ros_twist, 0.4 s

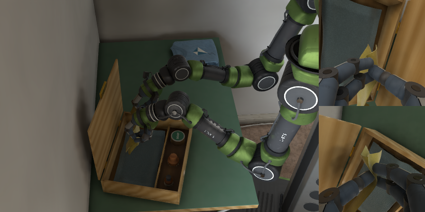R 597 49 158, 35 14 -92, -72 -59 -36, 0, tips 0 -5 143, 12 9 144, -12 9 146. L 569 200 181, 36 5 -93, 91 22 36, 0, tips 0 4 141, 12 -6 143, -12 1 147. Base. Camera 228 1028 1349, 19 -64 -75, -96 -27 -1

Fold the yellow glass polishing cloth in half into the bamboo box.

right_twist: {linear: {x: 0.036, y: 0.064, z: -0.055}, angular: {x: -0.01, y: -0.14, z: 0.02}}
right_gripper: {position: 0.000}
right_thumb: {thumb_x: 0.000, thumb_y: 0.000, thumb_z: 0.000}
right_index: {index_x: 0.000, index_y: 0.000, index_z: 0.000}
right_middle: {middle_x: 0.000, middle_y: 0.000, middle_z: 0.000}
left_twist: {linear: {x: 0.042, y: 0.064, z: -0.055}, angular: {x: 0.02, y: -0.08, z: 0.00}}
left_gripper: {position: 0.000}
left_thumb: {thumb_x: 0.000, thumb_y: 0.000, thumb_z: 0.000}
left_index: {index_x: 0.000, index_y: 0.000, index_z: 0.000}
left_middle: {middle_x: 0.000, middle_y: 0.000, middle_z: 0.000}
cmd_vel: {linear: {x: 0.000, y: 0.000}, angular: {z: 0.000}}
